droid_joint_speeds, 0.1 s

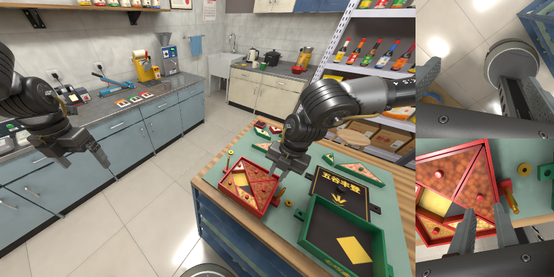R joints 121 37 -117 130 -68 16 -141, 417 -242 150, -2 2 -100, -64 -77 0, 24. L joints 145 52 -127 129 -78 29 159, 393 365 243, 0 0 -100, 0 -100 0, 110. Torso joints 749. Base. Camera 134 1 572, 75 0 -66, 0 -100 0

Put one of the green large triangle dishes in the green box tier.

[0.06, 0.50, -0.07, -0.18, -0.14, 0.08, 0.65, 0.79, 0.01, 0.01, 0.00, 0.01, -0.01, 0.00, -0.01, 0.00, 0.000, 0.000, 0.000, 0.00]
